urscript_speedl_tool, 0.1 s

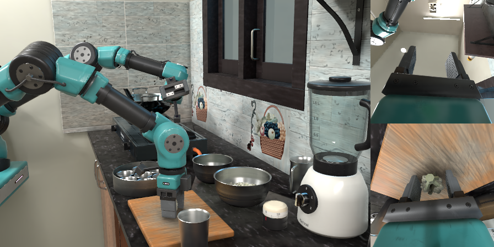R -42 431 958, 0 100 0, 30 0 96, 55. L -38 145 1265, 7 -19 -98, 96 -26 11, 66. Camera 465, 0 20 98, 100 2 0

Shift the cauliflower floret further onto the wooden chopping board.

speedl(in_tool([0.000, -0.001, 0.004, 0.00, 0.00, 0.00]), a=5) # right
rq_move(40) # right
speedl(in_tool([0.000, 0.000, 0.000, 0.00, 0.00, 0.00]), a=5) # left
rq_move(75) # left
